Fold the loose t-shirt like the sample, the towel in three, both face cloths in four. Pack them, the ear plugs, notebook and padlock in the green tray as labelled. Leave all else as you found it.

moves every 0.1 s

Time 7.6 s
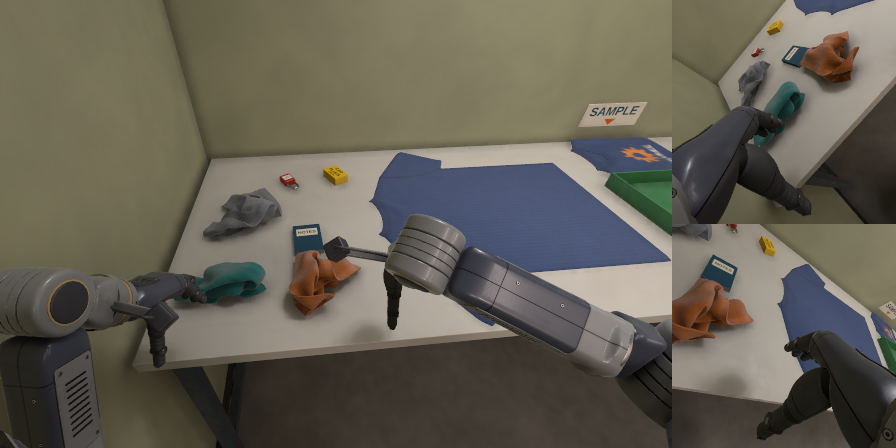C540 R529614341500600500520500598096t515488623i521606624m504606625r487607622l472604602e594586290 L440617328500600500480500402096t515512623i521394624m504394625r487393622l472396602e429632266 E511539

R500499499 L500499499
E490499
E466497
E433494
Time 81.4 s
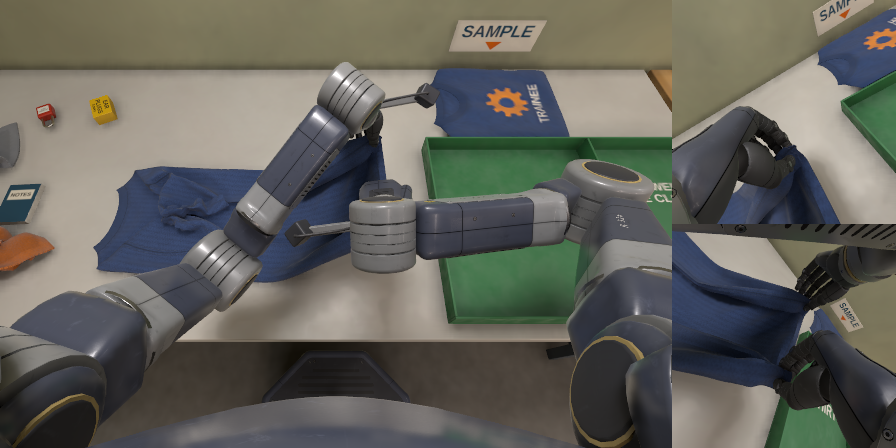C562 R521625315520598500502500600002t516542623i521560626m504558625r488552622l472554609e586590305 L522625364520598500498500400005t517459622i520439625m505440625r487444622l472443609e461614292 E500562

R497496500e494482513 L496496499
hold
hold
hold
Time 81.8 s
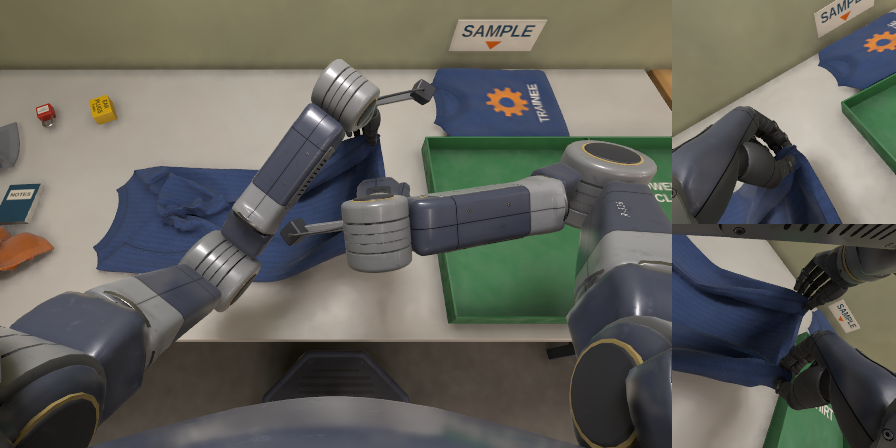C562 R521625315521598500502499600002t516542623i521560626m504558625r488552622l472554609e584586308 L521624364521598499499500400005t517459622i520439625m505441625r487444622l472443609e460615291 E500562

hold
hold
B500501500
B500507500
B500515500
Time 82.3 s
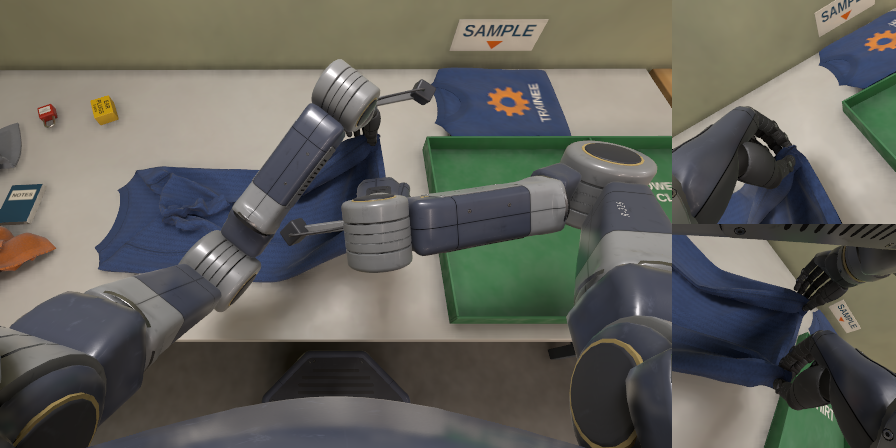C562 R520625315521598500502499600002t516542623i521560626m504558625r488552622l472554609e583586308 L521624364520598499499500400005t517459622i520439625m505441625r487444622l472443609e460615291 E500562

B501524500
B501533500
B501542500
B502548500
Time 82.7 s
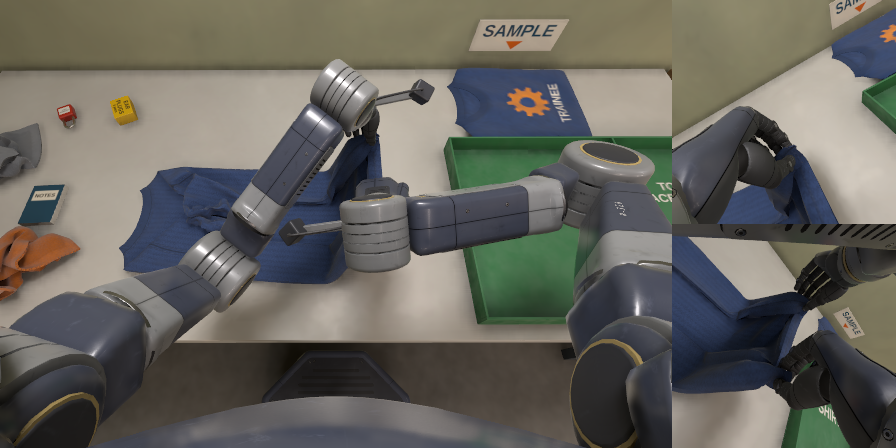C562 R520625315521598500502499600002t516542623i521560626m504558625r488552622l472554609e585586308 L521624364521598499499500400005t517459622i520439625m505440625r487444622l472443609e462615291 E500562

B502554500
B502559500
B502563500
L499499499 B502566500
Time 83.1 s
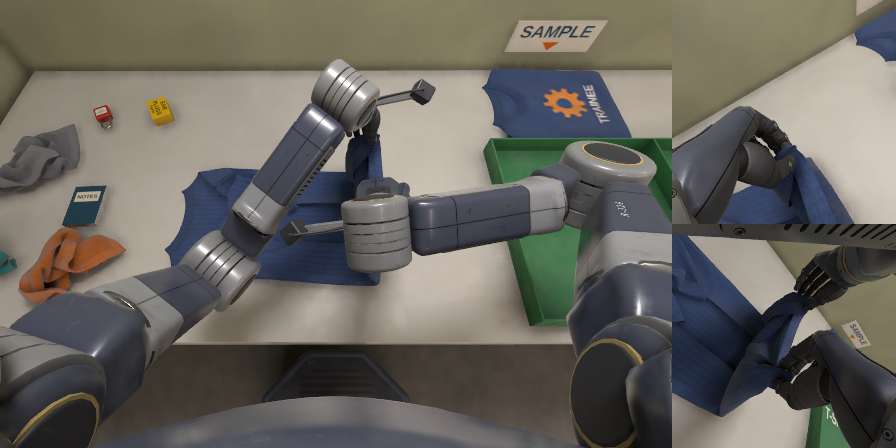C562 R521625315521598500502499600002t516542623i521560626m504558625r488552622l472554609e587586308 L521624364521598499499500400005t517459622i520439625m505441625r487444622l472443609e464615291 E500562

B502568500
B502568500
B502567500
B502565500
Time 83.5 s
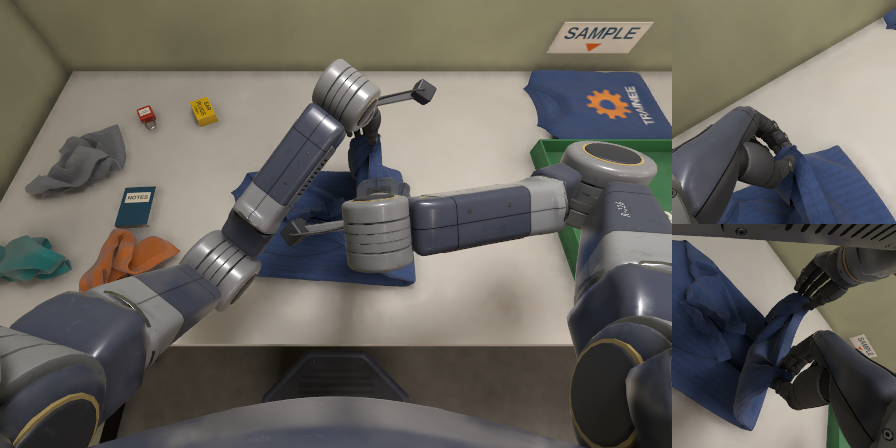C562 R521625315521598500502499600002t516542623i521560626m504558625r488552622l472554609e588586308 L522624364521598499499500400005t517459622i520439625m505441625r487444622l472443609e464615291 E500562

B502563500
B502559500
B502553500
B501546500
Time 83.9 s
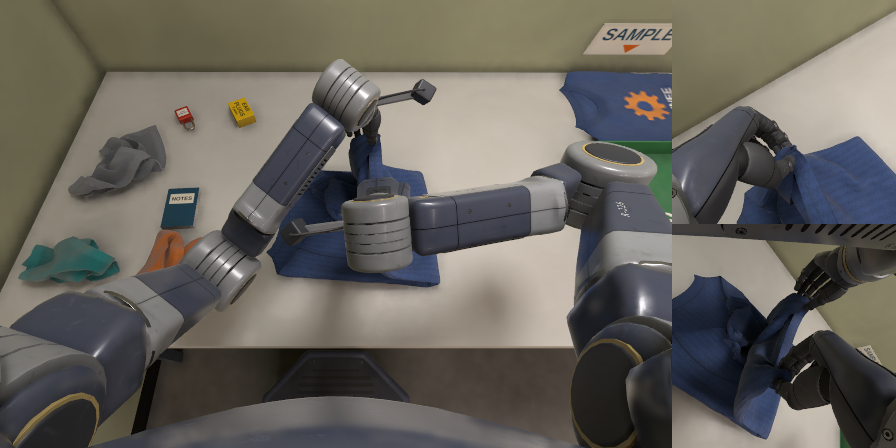C562 R521625315521598500502499600002t516542623i521560626m504558625r488552622l472554609e588586308 L522624364521598499499500400005t517459622i520439625m505440625r487444622l472443609e464615291 E500562

B501539500
B501532499
B501523499
B501514500
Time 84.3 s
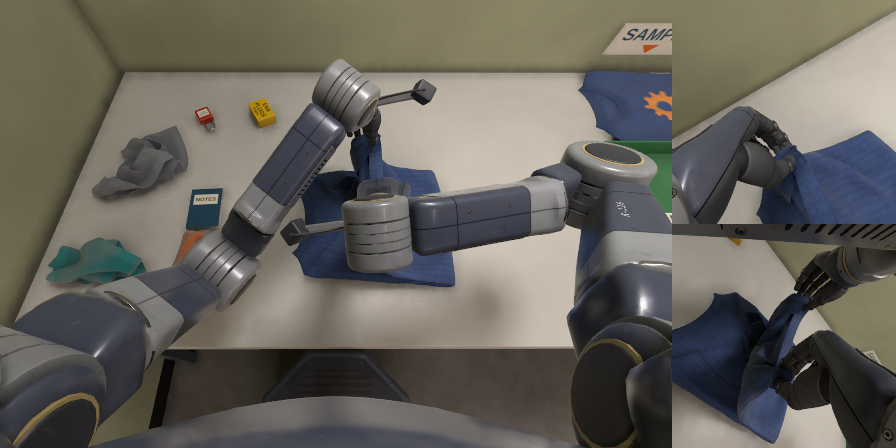C562 R521625315521598500502499600002t516542623i521560626m504558625r488552622l472554609e586586308 L522624364521598499498500400005t517459622i520439625m505441625r487444622l472443609e462615291 E500562

B500506501
hold
hold
hold
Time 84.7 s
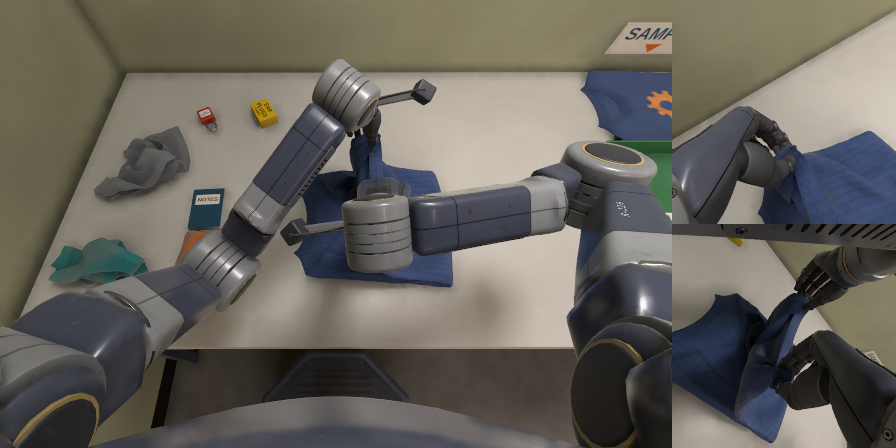C562 R521625315521598500502499600002t516542623i521560626m504558625r488552622l472554609e583586308 L521624364521598500498500400005t517459622i520439625m505440625r487444622l472443609e460615292 E500562

hold
hold
hold
hold
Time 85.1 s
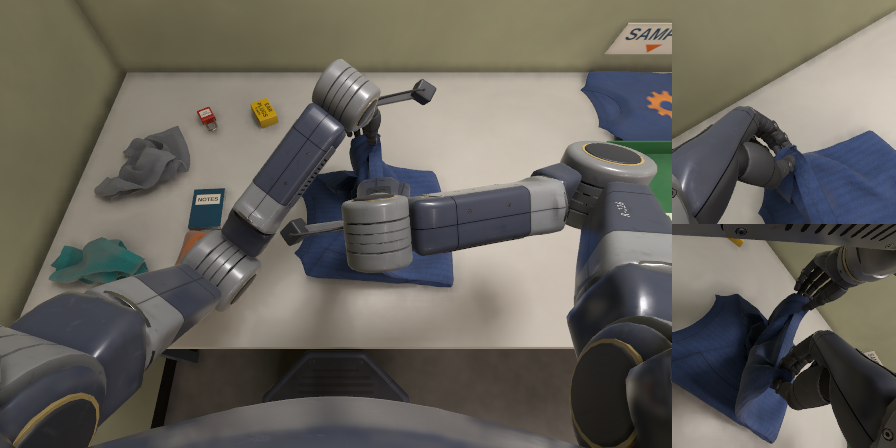C562 R521625315521598500502499600002t516542623i521560626m504558625r488552622l472554609e584586308 L521624364521598499499500400005t517459622i520439625m505440625r487444622l472443609e461615291 E500562

hold
R496502499e497497503 L496502499
R492505499e492493506 L492505499500500499500
R487508499500500499500e487491509 L487508499500500498500
